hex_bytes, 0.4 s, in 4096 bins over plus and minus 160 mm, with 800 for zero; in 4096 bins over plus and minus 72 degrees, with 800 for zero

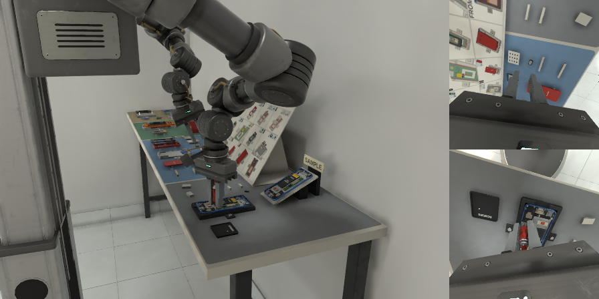R -25 391 817, 0 100 0, -74 0 68, 15. L -96 297 1141, 32 94 15, -90 35 -26, 22. Base. Camera 430, 0 29 96, 100 0 0

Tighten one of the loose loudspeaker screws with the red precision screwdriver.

7FB8067D97FD8017C2FF0800800800800800800CC7800800800
